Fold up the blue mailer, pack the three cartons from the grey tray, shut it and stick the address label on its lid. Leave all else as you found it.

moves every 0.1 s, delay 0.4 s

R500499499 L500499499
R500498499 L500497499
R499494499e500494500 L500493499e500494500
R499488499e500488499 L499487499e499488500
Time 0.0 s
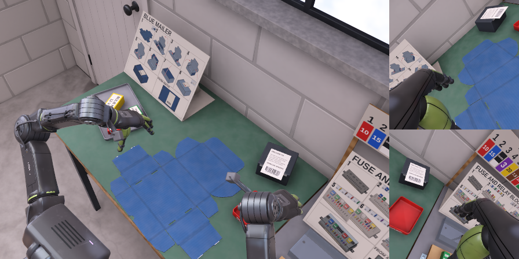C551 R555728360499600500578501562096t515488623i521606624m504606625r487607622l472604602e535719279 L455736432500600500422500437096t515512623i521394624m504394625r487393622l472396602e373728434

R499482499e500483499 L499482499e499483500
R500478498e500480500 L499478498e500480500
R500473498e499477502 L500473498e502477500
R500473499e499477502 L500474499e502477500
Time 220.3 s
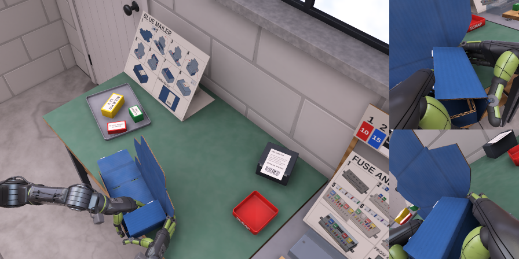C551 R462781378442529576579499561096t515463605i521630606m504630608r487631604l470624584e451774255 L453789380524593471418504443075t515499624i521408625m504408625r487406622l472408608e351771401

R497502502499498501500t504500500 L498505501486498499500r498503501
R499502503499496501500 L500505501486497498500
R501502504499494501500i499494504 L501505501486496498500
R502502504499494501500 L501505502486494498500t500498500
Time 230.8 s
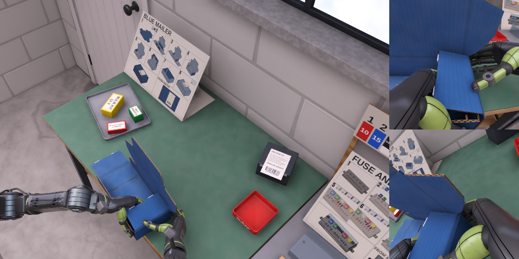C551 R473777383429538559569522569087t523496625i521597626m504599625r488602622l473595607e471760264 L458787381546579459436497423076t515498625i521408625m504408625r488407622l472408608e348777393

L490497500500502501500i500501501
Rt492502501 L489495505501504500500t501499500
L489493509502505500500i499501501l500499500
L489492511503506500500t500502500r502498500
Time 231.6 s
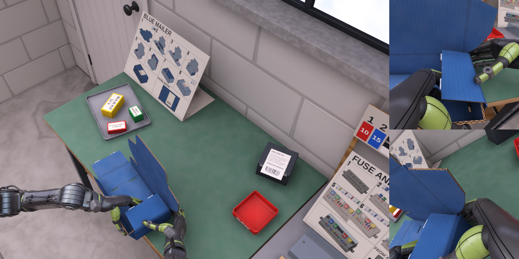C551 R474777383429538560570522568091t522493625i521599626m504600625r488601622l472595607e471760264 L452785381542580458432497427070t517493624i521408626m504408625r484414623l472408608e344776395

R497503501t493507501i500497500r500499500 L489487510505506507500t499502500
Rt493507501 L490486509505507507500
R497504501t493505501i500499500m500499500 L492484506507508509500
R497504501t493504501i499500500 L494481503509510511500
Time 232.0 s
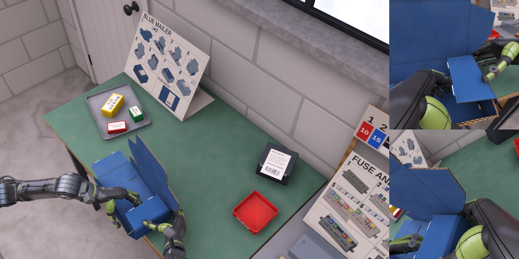C551 R473777383430538560570522568090t522494625i521599626m504600625r488600622l472595607e471760264 L448782386538583458426500433073t516496624i521409626m504408625r487410622l472407608e341772402

Rt492504500i500501500 L496479500509511512500
Rt492503500 L497481499508509510500
L498489499505505506500
Rt492503501 L498496500
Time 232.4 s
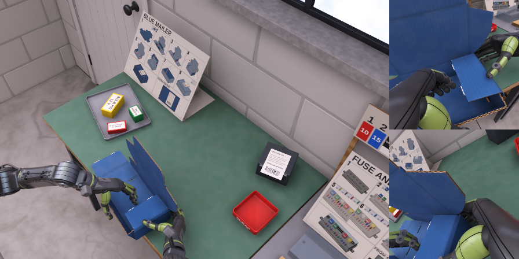C551 R473777384429538560570522568088t523494625i521597626m504599626r488600621l472595607e471760264 L443776390525589462420496440075t515498624i521408625m504408625r488407622l473408608e344765410

hold
hold
hold
Rt492505500m500499500
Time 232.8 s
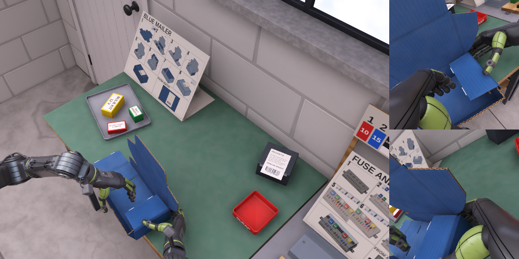C551 R473777384429538560570522568091t523493624i521598626m504599625r488600621l472595607e471760265 L441769391505596471413490451075t515498624i521408625m504408625r488407622l473408608e354757415

Rt492506501i500498500r500499500
L499500500
Rt492505501i500499500
Rt492504500
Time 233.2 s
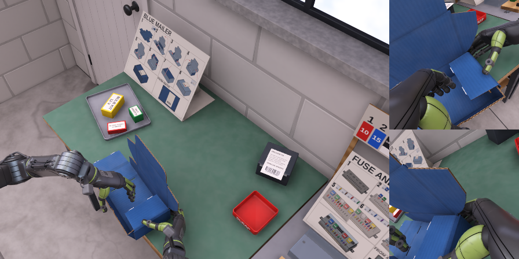C551 R473777384429538560570522568091t523493625i521598626m504599625r488600621l472595607e471760265 L441768391505596471413489451075t515498624i521408625m504408625r488407622l473408608e354757415

hold
Rt492503500i500500501m500499500 Lt500498500i500503500m500503500r500502500l500501500
R497504500501500498500 L499499499501500498500t500496500m500501500r500503500
L499499497503501496500t500499500m500501500r500501500l500502501
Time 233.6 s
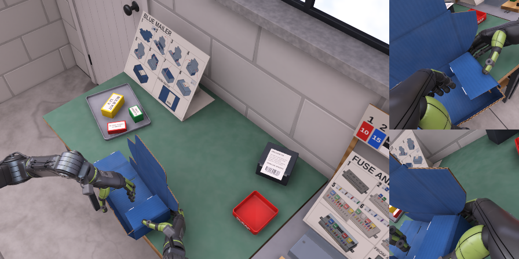C551 R473777384429538560570522568090t523493625i521598625m504599625r488600621l472595607e471760265 L441769391505596471413489451075t515498624i521408625m504408625r488407622l473408608e354757415

R497505500501500498500t492503501i500499500 L498500496505501494500t500497500i500503500m500501500r500504500
R497505500501500497500 L498500496505501494500t500499500r500501500
R497505499501500497500 L498501496504501494500t500495500i500505500m500505500r500505500l500501500
L499500496504502494500t499495500i500506500m500505500r500505500l500503500
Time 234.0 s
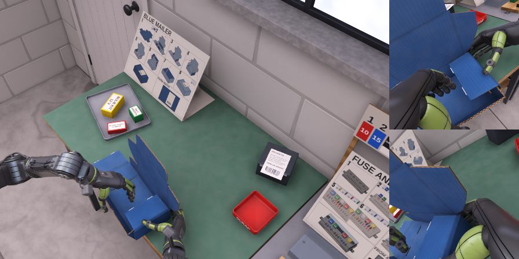C551 R473777384430538560570521568091t523493624i521599626m504600625r488600621l472595607e471760265 L441769391506596472413491451072t515497624i521410625m504410625r488409622l473411609e354758415

L499500495504502494500m500505500l500504500
L499500495505501494500t500499500i500501500m500500501r500506500l499505500
L499500495505501494500t500494500i500503500m500501500
L499501496504501494500t500496500i500505500m500505500r500505500l500504500e490502499
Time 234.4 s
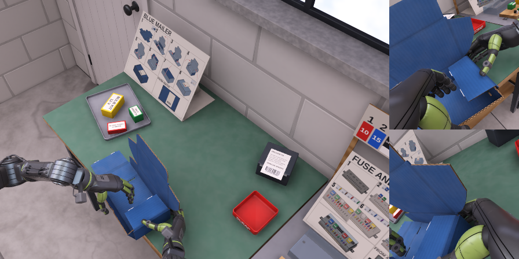C551 R473778384431538561570519568091t526493624i521599626m504599625r488599621l472595607e471761264 L441769389513597478412501452067t516494624i521413625m504411625r488411622l473411609e350759414

L498501496504501494500t500496500
L498500496504501493500t500496500i500505500m500505500r500505500l500504500
L499500495504501493500t500496500m500505500
L499500495505501494500t500496500m500505500
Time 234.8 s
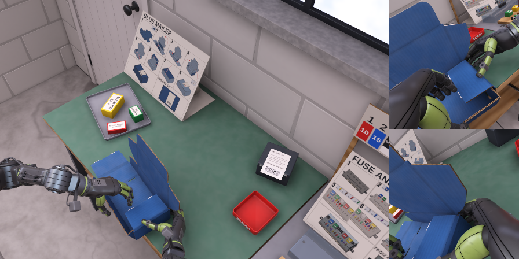C551 R473778384431538561570519568091t526493624i521599626m504599625r488599621l472595607e471761264 L442770387522596486412514455057t515488624i521418625m504415625r488419622l472418610e347761413

L500504494505501493500m500501500
L501507493505500490500t500499500m500501500
L501509492505500488500t500497500i500502500m500501500
L501510491505500488500t500499500i501500500m500501500
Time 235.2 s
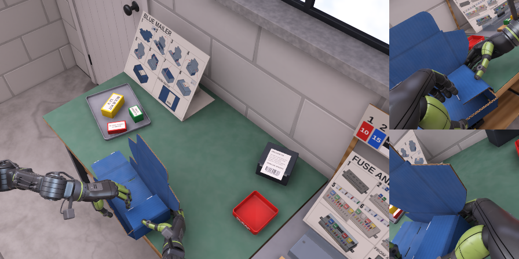C551 R473778384431538561570519568091t526493624i521599626m504599625r488599621l472595607e470761264 L442770386531595491413525457046t515484624i521424625m504422625r488424622l472422609e343763412

L502507495503500492500i501500500m500501500
L503503499
R498505500501500498500 L504501502
L505500503
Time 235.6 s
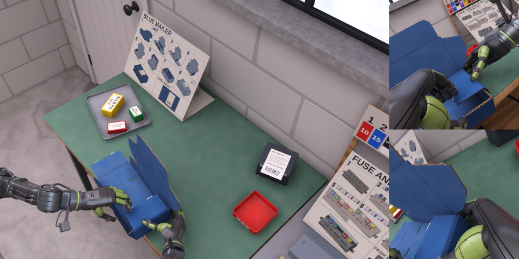C551 R473778384431538561570519568091t526493624i521599626m504599625r488599621l472595607e470761264 L443773383545589499417541461042t515481624i521425625m504424625r488424622l472422609e338767408

L505500503
R497505500500500498500 L504500503
L505500503
R497505499500500498500 L505500504t499496499
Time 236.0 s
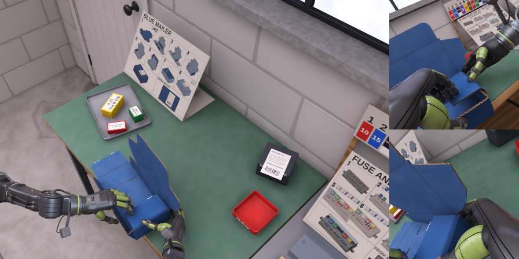C551 R473778384431538562571518569092t527492624i521599626m504599625r488599621l472595607e470761264 L445775383549587500419545462043t515482625i521425625m504424625r488424622l472422609e335770405

R498505499 L504500503
R498505499500500498500 Lt499495499
Lt499495500
hold
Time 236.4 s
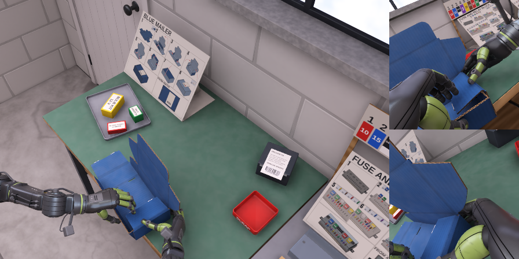C551 R473778384431538562571517568091t526493624i521599626m504599625r488599621l472595607e470761264 L447775384549587500419545462045t515484625i521425625m504424625r488424622l472422609e337769405

hold
hold
Lt500496500
L500500500500500501500
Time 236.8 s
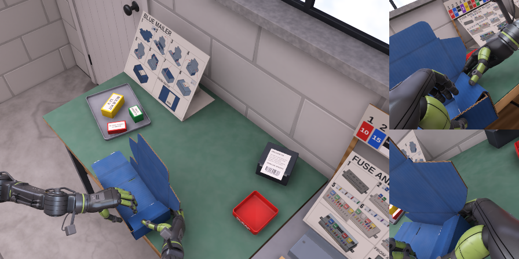C551 R473778384432538562571517568091t526493624i521599626m504599625r488599621l472595607e470761264 L448775384549587500419545462043t515483624i521425625m504424625r488424622l472422609e338769405

L500502500498500504500
L501504501496501507500
L502506501495501508500
R497504500500501498500 L503506502494500509500e512493508
L502506502494500509500
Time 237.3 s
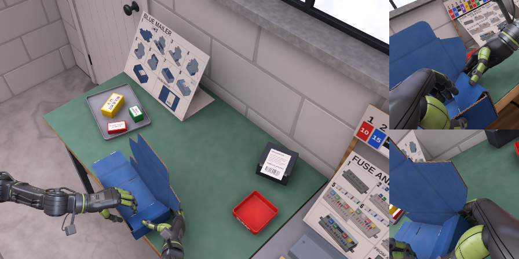C551 R473778384432538562571517568091t526493624i521599626m504599625r488599621l472595607e470761264 L448776384548588500419545462042t515481625i521425625m504424625r488424622l472422609e338769405

L502505501495501508500
R498504499500500499500 L502505501495501508500t499498499
L502505501494501508500
L502504501493501507500
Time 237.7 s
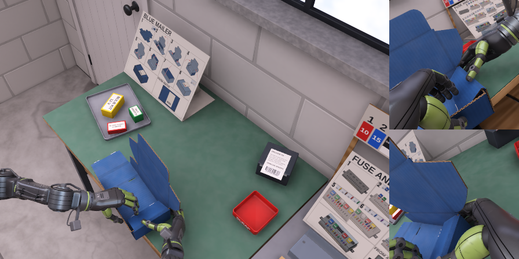C551 R473778384432538562571517568092t526493624i521599626m504599625r488599621l472595607e470761264 L448778384540592494415534460041t515481625i521425625m504424625r488424622l472422609e342767408

L502504501492500506500
L502504501492500507500t499497500
L502504500492501507500
L502504500492500506500i499500500
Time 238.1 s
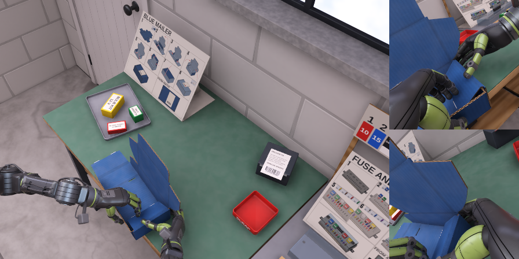C551 R473778384432538563572517567091t526493624i521599626m504599625r488599621l472595607e470761264 L449781384526595485411518458042t515481624i521425625m504424625r488424622l472422609e347765410

L502505499492500506500
L502504498492500506500t500496500
R498504499 L502504498492500506500i500501501
L502506496493500505500
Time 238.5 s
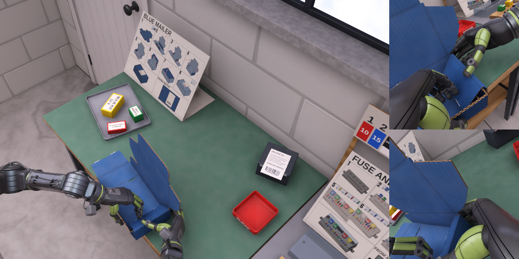C551 R473778384433538563572517567091t526493624i521599626m504599625r488599621l472595607e470761264 L449782384518595474410505457043t515482624i521425625m504424625r488424622l472422609e350763411

L502508495494499504500t501496500
L501507496
L500505499499500501500
L500505500
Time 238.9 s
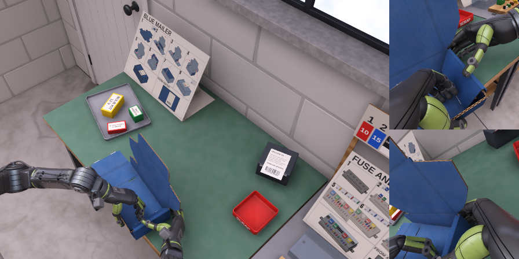C551 R473778385433539563572517567091t526493624i521599626m504599625r488599621l472595607e470761264 L450784383508592461410490457043t514482624i520425625m504424625r488424622l472422609e353763410

L500505500i501499500
hold
Lr499498501
L499504500499500501500t500497500i500498499
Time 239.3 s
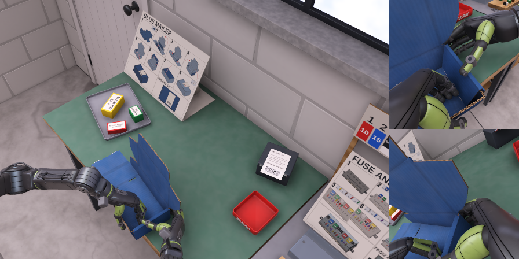C551 R473778385433539563572517567091t526493624i521599626m504599625r488599621l472595607e470761264 L450787382506590456411485457041t515481624i521426626m504424625r488424622l472422609e354763409

hold
hold
Lr499497501
Lr498497501
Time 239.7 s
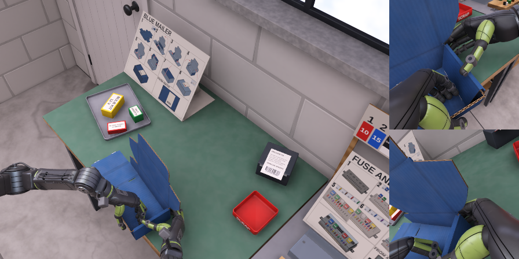C551 R473778385433539563572517567091t526493624i521599626m504599625r488599621l472595607e470761264 L451787382506590457411486458041t515481624i521426626m504424625r488426621l472422609e354764409

L500504500498500502500t500498500
L500504500497500504500i500499501
R498502499498499501500 L500505501497500505500r498496501
R498500499497499503500 L500505501497500505500
R499499498497500503500 L499505500497500505500r498495502
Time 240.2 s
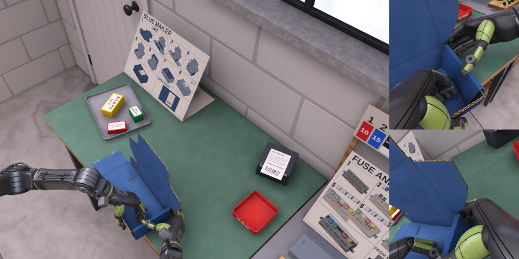C551 R473778385433539563572517567091t526493624i521599626m504599625r488599621l472595607e470761264 L451787382506590457411486458041t515481624i521425625m504424625r488426621l472422609e354764409

R499498498497500503500 L499505500497500504500
R498497498497499504500t493503500 L499505500498500503500r498494502
R498497498497499504500t495503500i500498500
R499496498498499504500t496503500 Lr498492503
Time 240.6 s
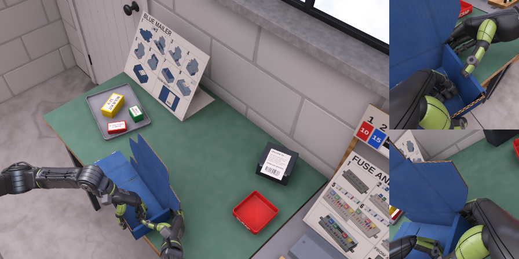C551 R473778385432538562572519567091t524494625i521599626m504600625r488600621l472595607e470761264 L451787382503589454411481458042t515481624i521425625m504424625r488426621l472422609e356763410

R499496498498498504500t497501500r500498501
R500497497499496502500 Lr498491503
R501498496500494501500t499499500e505495501 Lt501499499i501499500
R502499496501494500500t500497500i500501500m500498500l500503499 L497506499r498490502
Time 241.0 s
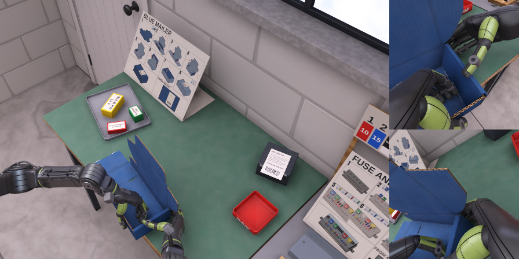C551 R472777384430537561571527565089t518496625i521599626m504601625r488602621l472595607e471760265 L452787382501588452412478459042t515481624i521425626m504424625r488427621l472422609e357762410

R501500497502494499500i500501500r500495501 Lr498489502
R500501498502495498500m500497500l500503499
R499501498502498497500r500495501l500502499 Lt500499500r498488502
R498501499501502497500m500496501r500495501l500502499 Lt500499501
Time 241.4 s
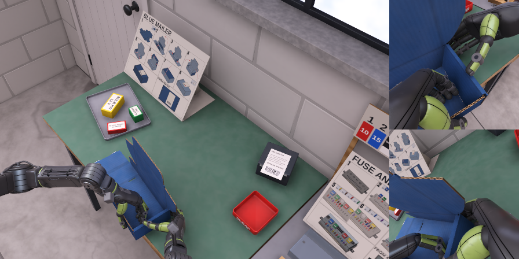C551 R473776383426536557567530568088t515497625i521598625m504602625r488604621l472595607e472759266 L452787382501588452412478459041t515481624i521425626m504424625r488427621l472422609e357762410

R497501500500505498500r500495501 Lr497488502
R497500500m500496501 Lt499499501r497487502
R498500500500501500500r500495500 Li499500500
R498500500m499496500 Li499501500r497487502
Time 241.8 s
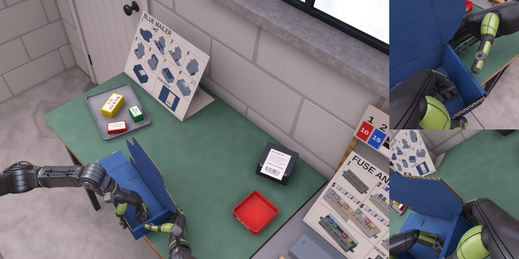C551 R473777382423536553563526574091t515494625i521600625m504602625r488602621l472598606e472759266 L451786382500588452412478459042t516481624i522424626m504424625r488427621l472422609e357762410

Rm499496500r499494500
Lr497486502
Rt500500499m500496500
R499500499501498500500r500495501 Lt500498499
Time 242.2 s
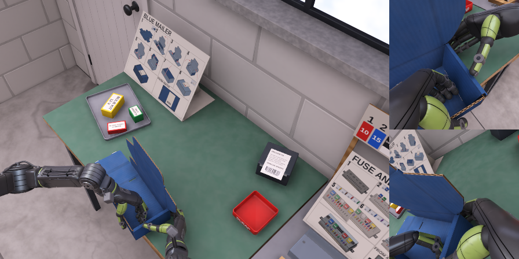C551 R473777383426537556566524571091t515494625i521600625m504601626r488601622l472599605e472759265 L451786382500588452412478458043t515482625i521424626m504424625r488426621l472422609e357762410

R499501498502497499500m500496500 Lr497485502
Rr500495502
R498501500500501499500m500496500 Li501500500
R497501501500502499500 Lt500499500
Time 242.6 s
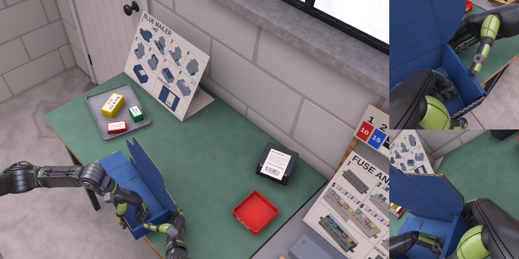C551 R473777383426537557566524571091t515494625i521600625m504600625r487601621l472599605e472759265 L451786382500588452412478458042t515482625i520425625m504424625r488426621l472422609e357762410

R497501500500502499500t500500501 Lr497484502
hold
R498501500500500500500t499501501
Rr500496500 Lr497484502
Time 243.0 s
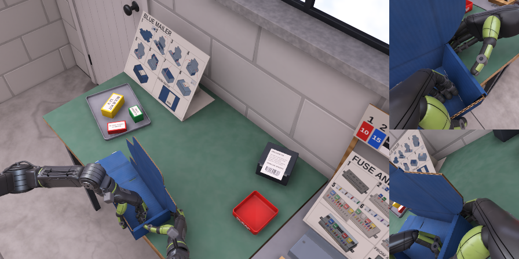C551 R473777383426537556565521573091t515494624i521600625m504599625r487600622l472599605e471760265 L451786382500588452412478458041t515481624i521425625m504424625r488426621l472422609e357762410

Lt501500500r497483501
R499499500500500500500r500497500 L499499500500500500500i500500499
Rt498501500
Rt498502500m500498501r501498500 Lt500499501
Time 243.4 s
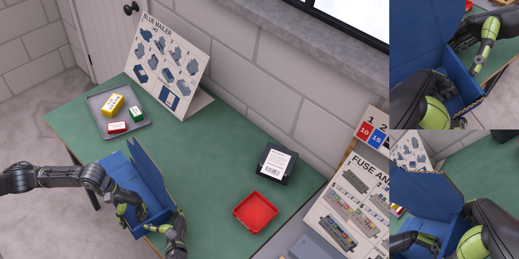C551 R473778383427537558567520572091t516493625i521600625m504599625r487599622l472599605e471760265 L451786382500588452412478458041t515481624i521425625m504424625r488426621l472422609e357762410

Rr501499500
Li500500501r499492501
R498500500m500498500 L499503500t500498500r499494501
R497502501501501499500t498503500m500498500r500499500 L499507500498500502500i500500501
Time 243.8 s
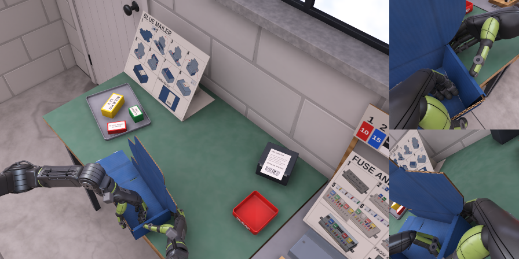C551 R474778383427537557567520572091t516493625i521600625m504598625r487598622l472599605e471760265 L451786382501588453412479458042t515482624i521425625m504424625r486417622l472422609e357762410

R495505502502503498500 L499512499498501503500r499496501
R495504502501502498500m500499500r501500500 L498513498498501503500t500497499r499497501
R496504501 Lr499498501
Rt497504501 Li501498500r499499501
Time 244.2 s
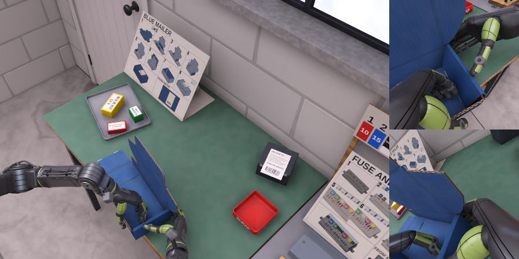C551 R474777383427537558567520572091t515493624i521600625m504599626r488599622l472599605e471760265 L451786382501588453412479458043t515483625i521426625m504424625r486417622l472422609e357762410

Rt496504501r499500500 Lr499500501
Rm500499500 Lt499497500
Rt495505501r499501500 L498507498498500502500i500498500r499501502
R496503502500501499500 L499502499499500501500
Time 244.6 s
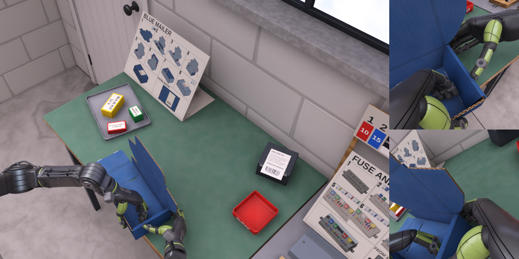C551 R473778383429537560569518571092t517493624i521600625m504599625r488599621l472599605e470761264 L452786383501588453412478458042t516482624i521426625m504424625r487419622l472422609e357762410

L500501498r499503502
Rt494505501 L502502496r499503501
R495503502t494506501 L502502494t500496500
L502502494r500501500
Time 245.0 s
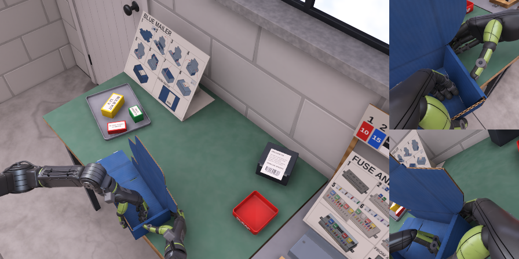C551 R473778383429537560568518571091t517493624i521600625m504599625r487600621l472599605e470761264 L452786383501589454412479458043t515482624i521425625m504424625r487420622l472422609e358762410

R495503502500502498500t494507501 L502502494t501496500
R495504503m500499500 L502501494r501500500
R495505503501502498500t494507501m501500500 L502500494t502496500i500501500r501500500
Rt494507501m500501500 L502499495
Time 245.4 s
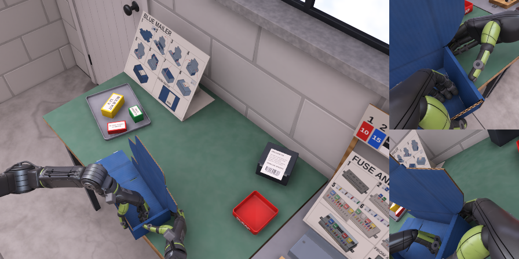C551 R473778383429537560569518571092t516493624i521600625m504599625r487600622l472599605e470761264 L453786382501588453412478458043t514482624i521424625m504424625r486424623l472422609e359762409

Rt499505501 L501499496r500499499
Rm499499500
Rt502503500 Lt501498500
Rt503503500 Lt501499500i501502500
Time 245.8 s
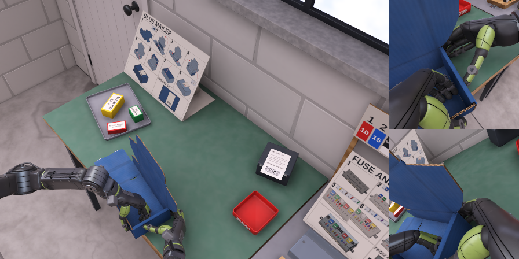C551 R473779383430538561570517570090t511495624i521600625m504600625r487600622l472599605e470761264 L454786380500588453412478458042t514481624i521423625m504424625r487425622l472422609e360762409

Rt503502500
Rt504502501 L500501497
Rt505502501i499499500 L500502497t501499500
Rm500498500 L500504497t501499500
R497500501t506502501 L499505498t501499500
